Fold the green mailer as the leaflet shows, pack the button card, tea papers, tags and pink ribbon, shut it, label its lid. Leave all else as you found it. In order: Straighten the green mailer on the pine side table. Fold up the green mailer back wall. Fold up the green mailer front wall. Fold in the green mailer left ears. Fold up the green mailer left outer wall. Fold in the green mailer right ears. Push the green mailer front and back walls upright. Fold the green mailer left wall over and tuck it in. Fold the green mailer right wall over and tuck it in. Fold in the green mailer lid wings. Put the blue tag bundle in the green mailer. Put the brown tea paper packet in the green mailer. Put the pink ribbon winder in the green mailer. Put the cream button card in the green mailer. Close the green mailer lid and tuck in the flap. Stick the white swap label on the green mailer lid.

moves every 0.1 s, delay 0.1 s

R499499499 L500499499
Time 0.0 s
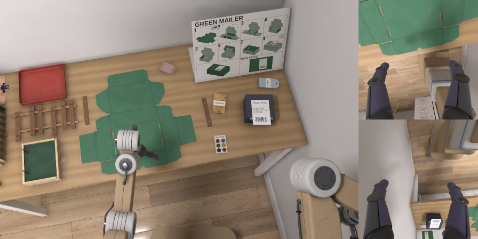C569 R627795274500600500400500499126t500426646i500574647e581705290 L459818330500600500600500501126t500575646i500426647e453781266

B502502502
B509509506
R499498499 L498499499 B518518512
B526527518
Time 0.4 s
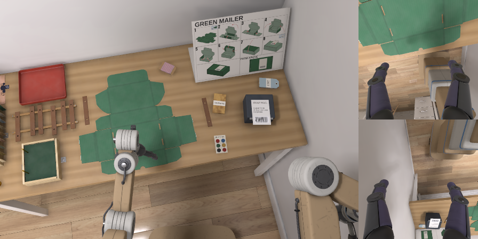C569 R625795276499600500400499498126t500426646i500574647e579705292 L457818331500600500600500502126t500575646i500426647e452781267

B531533523
B536539526
B540542528
B540542528
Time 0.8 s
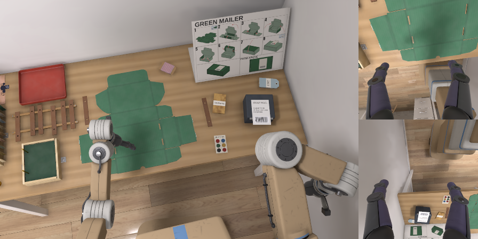C569 R608795294500600500400500492126t500426646i500574647e560705307 L437818339500600500600500508126t500575646i500426647e435781275

B537540527
B533535524
B528528519
B521522515
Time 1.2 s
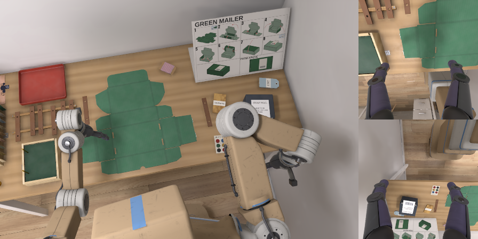C569 R582795318500600500401500483126t500426646i500574647e537705325 L408818348500600500599500516126t500575646i500426647e414781283

B512513509
hold
hold
hold
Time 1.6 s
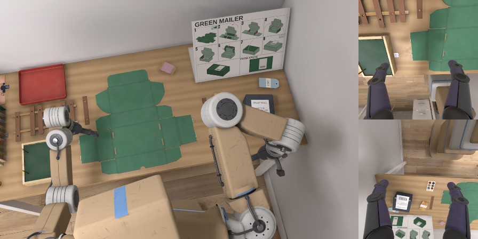C569 R575795324500600500402500481126t500426646i500574647e528705332 L400818350500600500598500518126t500575646i500426647e406782285

hold
hold
hold
hold
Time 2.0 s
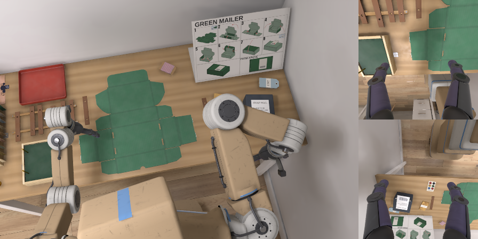C569 R575795323500600500402500481126t500426646i500574647e528705331 L401818350500600500598500518126t500575646i500426647e406781286

hold
hold
Rt500496498i500504498
Rt500487492i500514493
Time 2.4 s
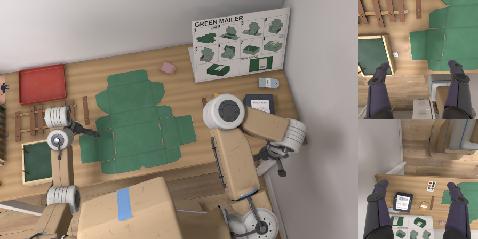C569 R576795323500600500402500481126t500425646i500574647e528705331 L401818350500600500598500518126t500575646i500426647e406781286

Rt500479486i500522487
Rt500478483i500524484
hold
hold
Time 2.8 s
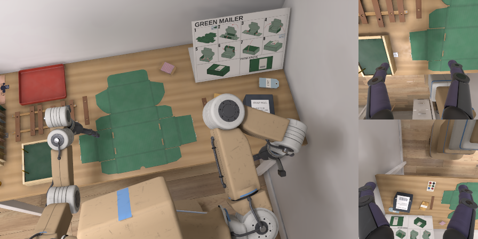C569 R575795323500600500402500481126t500402630i500597633e528705331 L401818350500600500598500518126t500575646i500426647e406781286

hold
hold
R499501517510499499500e503489497
R498504536520498498500e507482496
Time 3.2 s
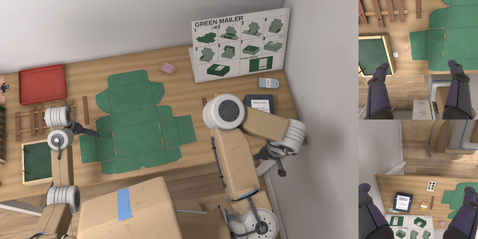C569 R576795324500600501402500481126t500399627i500602629e528705331 L401818350500600500598500518126t500575646i500426647e406781286

R497505545524498498500e507489498
R497505545525498497500e505503502
R497504546526497497500
R497504545526497497500
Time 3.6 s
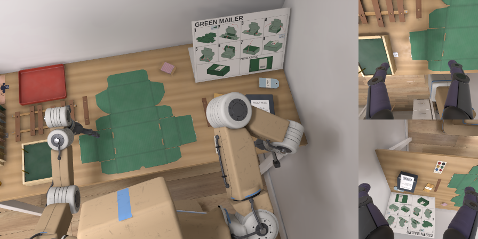C569 R575797341503596529402509480126t500399627i500602629e531701331 L401818350500600500598500518126t500575646i500426647e406781286

R497505546526497498500
R498505546526498498500
R498504545526498498500
R498504541525498497500
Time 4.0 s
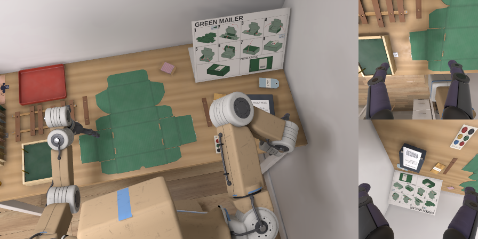C569 R574800364505577564404521482126t500399627i500602629e534709334 L401818350500600500598500518126t500575646i500426647e406781286

R498502526516498498500e496525503
Re494514500
R499498499502500500500
hold
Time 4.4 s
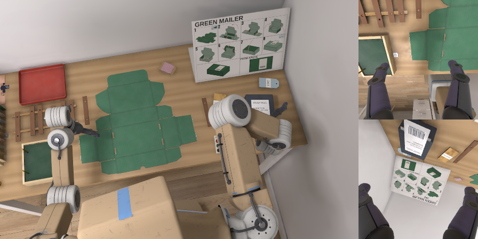C569 R574801374505564576405526484126t500399627i500602629e534718336 L401818350500600500598500518126t500575646i500426647e406781285

hold
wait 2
R500497497
R500496496
hold
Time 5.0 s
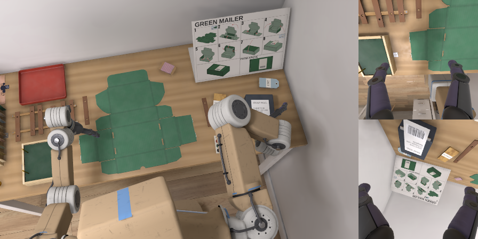C569 R574800374505564577405526484126t500399627i500602629e534718336 L401818350500600500598500518126t500575646i500426647e406781286

hold
hold
hold
R502497499501499499500
R507493503501498496500
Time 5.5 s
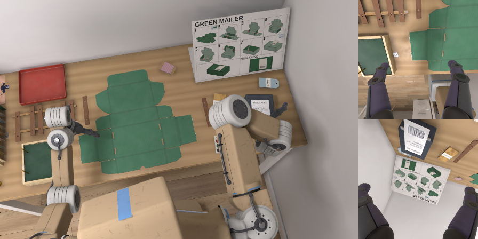C569 R574800373505564577405526484126t500399627i500602629e534718336 L401818350500600500598500518126t500575646i500426647e406781286

R513489507502497493500
R518483512502495490500e498500501
R524478517503493487500e499502499
R527472521503491483500e499501500
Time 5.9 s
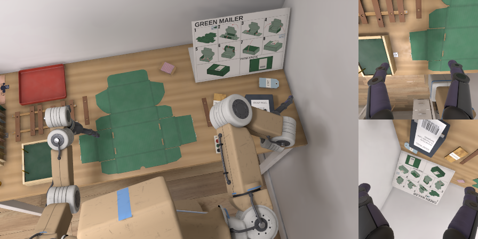C569 R580795378507561579409537480126t500399627i500602629e535718336 L401818350500600500598500518126t500575646i500426647e406781286

R530465524503489479500e499502500
R531456526502488475500e497500500
R531450528501487472500e497501500
R528444530501485469500e499501500
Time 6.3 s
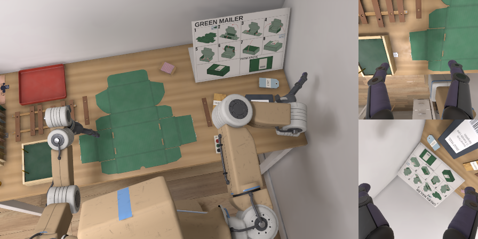C569 R593780389512556582430563467126t500399627i500602629e535718336 L401818350500600500598500518126t500575646i500426647e406781285

R523439530500484466500e498502500
R518434530498484463500e497502500
R511430529496484460500e496503500
R503429527494485458500e495502500
